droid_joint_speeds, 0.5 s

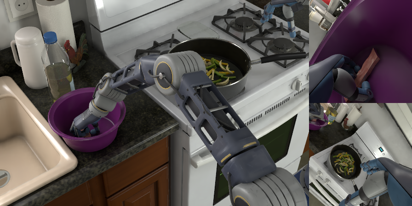R joints 19 -16 -7 122 20 42 -37, 531 -240 1298, 0 0 -100, 100 0 0, 81, tips 13 -10 103, 18 89 104, 3 90 105, -11 90 102. L joints -9 67 -17 68 -32 38 96, 852 233 915, 0 0 -100, -37 -93 0, 16, tips 14 -19 90, 14 -59 91, 6 -37 63, -9 -34 55. Torso joints 641. Camera -104 625 1932, 61 -43 -66, -59 -80 -3

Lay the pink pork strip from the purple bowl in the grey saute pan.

[0.00, 0.00, 0.00, 0.00, 0.00, 0.00, 0.00, 0.00, 0.000, 0.000, 0.000, 0.000, 0.000, 0.000, 0.000, 0.000, 0.000, 0.000, 0.000, 0.000, 0.00, 0.00, 0.00, -0.01, 0.00, 0.00, 0.00, 0.87, 0.000, 0.005, -0.001, 0.001, 0.005, -0.002, 0.000, 0.000, -0.002, 0.000, 0.000, 0.000, 0.000]
